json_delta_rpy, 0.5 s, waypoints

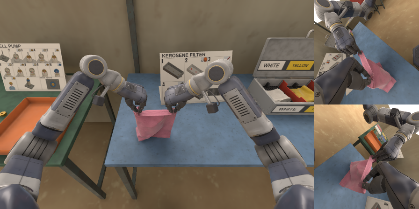R 501 -66 192, 24 0 -97, -1 100 0, 0, tips 14 39 125, 16 53 126, 7 45 63, -10 43 56, -22 42 51. L 503 76 193, 14 0 -99, 0 100 0, 0, tips 14 -38 125, 16 -53 126, 6 -45 63, -10 -43 56, -22 -41 51. Base. Head 0 45. Camera 115 0 616, 70 0 -71, 0 -100 0

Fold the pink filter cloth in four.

{"right": {"position": {"x": 30.0, "y": -26.0, "z": -16.8}, "rotation": {"roll": 0.1, "pitch": 1.4, "yaw": 0.0}, "thumb": {"thumb_x": 3.4, "thumb_y": 27.5, "thumb_z": -11.9}, "index": {"index_x": 5.7, "index_y": -26.5, "index_z": -13.0}, "middle": {"middle_x": 0.0, "middle_y": -0.2, "middle_z": 0.2}, "ring": {"ring_x": 0.0, "ring_y": 0.0, "ring_z": -0.2}, "little": {"little_x": 0.4, "little_y": 0.0, "little_z": 0.0}}, "left": {"position": {"x": 29.9, "y": -26.5, "z": -16.5}, "rotation": {"roll": 0.0, "pitch": -0.2, "yaw": 0.0}, "thumb": {"thumb_x": 4.0, "thumb_y": -27.0, "thumb_z": -11.2}, "index": {"index_x": 4.9, "index_y": 26.9, "index_z": -13.0}, "middle": {"middle_x": 0.0, "middle_y": 0.3, "middle_z": 0.6}, "ring": {"ring_x": -0.1, "ring_y": -0.3, "ring_z": -0.3}, "little": {"little_x": 0.6, "little_y": 0.8, "little_z": 0.2}}}
